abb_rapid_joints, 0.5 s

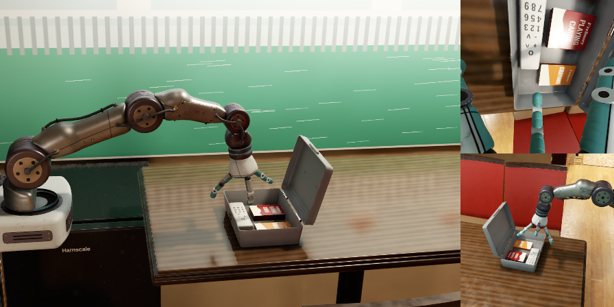R joints -3 61 45 64 28, 603 29 1118, 18 1 -98, 89 -42 16, 118, tips 0 -93 106, 80 46 109, -10 6 124. Torso joints 802. Camera 253 -1485 1830, 18 92 -35, 98 -18 3
MoveAbsJ [-2.9,60.7,44.5,64.0,27.7], vmax, fine, tool0;
g_MoveTo 117.8;
Set_thumb [0.0,-93.3,106.5];
Set_index [79.7,46.0,109.3];
Set_middle [-9.9,5.7,123.5];
Set_torso [802.1];

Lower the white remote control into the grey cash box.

MoveAbsJ [-3.0,55.5,50.5,60.7,27.8], vmax, fine, tool0;
g_MoveTo 114.7;
Set_thumb [0.0,-75.8,119.0];
Set_index [62.2,35.5,121.2];
Set_middle [-42.9,24.7,125.0];
